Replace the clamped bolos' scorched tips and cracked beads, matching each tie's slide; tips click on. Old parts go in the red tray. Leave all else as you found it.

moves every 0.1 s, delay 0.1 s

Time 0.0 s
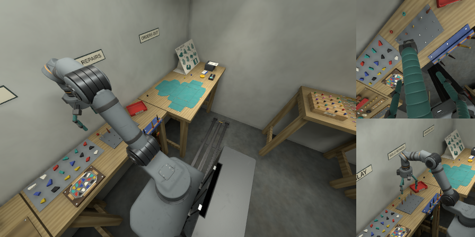C549 R387632360500600500551500586128e436550326

hold
B500496500
B500486500
B500472500
B500458500
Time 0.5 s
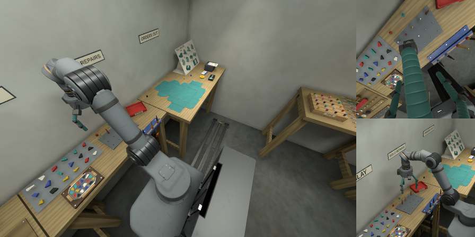C549 R387632360500600500550500586128e436550326

B500448500
B500442500
B500439500
B500440500
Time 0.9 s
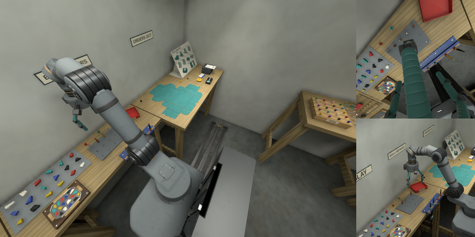C549 R387632360500600500551500586128e434550323

B500445501
B500453501
B500463500
B500476500
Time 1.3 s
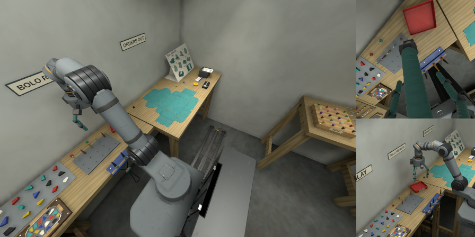C549 R387632360500600500551501586128e435550324

B500490500
hold
hold
B500497500
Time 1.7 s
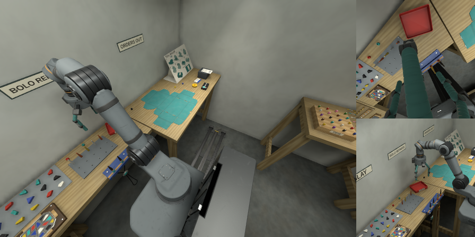C549 R387632360500600500551500586128e436550327

B500488500
B500482500
B500485500
hold
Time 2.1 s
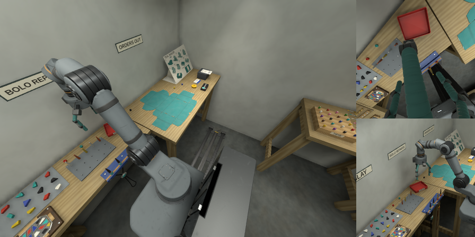C549 R387632359500600500551500586128e435550325

hold
hold
hold
hold
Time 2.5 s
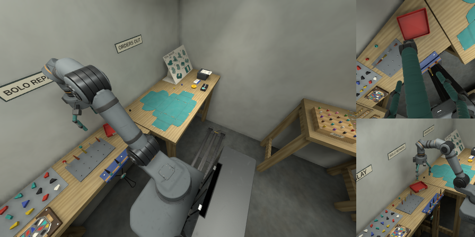C549 R387632360500600500550500586128e436550327

hold
hold
R505503499500500500460
R512506498500500500460
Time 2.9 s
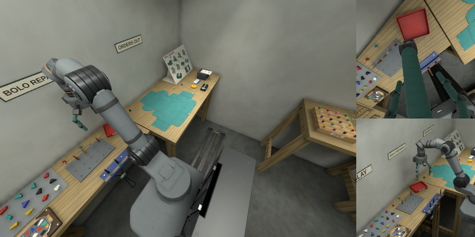C549 R388632360500600500550500586128e436550326

R520509496500500500460
R527512494500500500460
R532515493500500500460
R533516493500500500460
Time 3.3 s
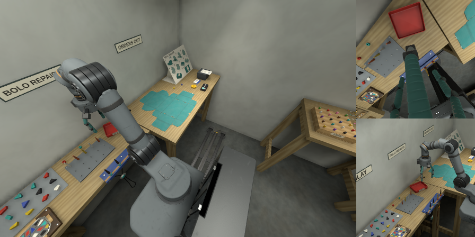C549 R397637358500600500550500586102e442547324

R534516493500500499460
R533516493500500499460
R533516493499500499460
R534516493499500499460
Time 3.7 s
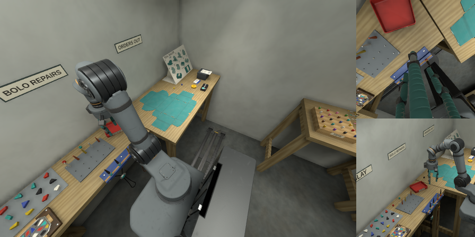C549 R412644355500600501550500586066e452544320

R534516493500500500466
R532516493500500500500
R529517494
R523517495
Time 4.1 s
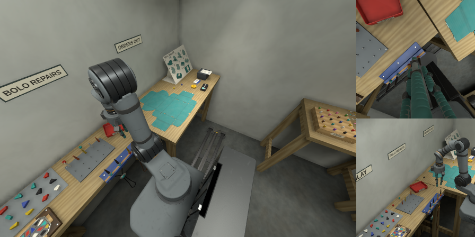C549 R426651351499600500550500586030e460542318

R514514497
R506511498
R502506500
hold
